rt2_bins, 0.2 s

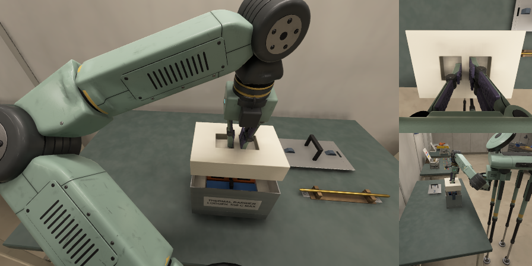R 544 54 243, 17 6 -98, 29 -96 -1, 16. Base. Camera 235 30 517, 71 28 -64, 36 -93 0

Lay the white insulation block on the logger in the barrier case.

0 128 127 111 128 129 127 255 128 128 128
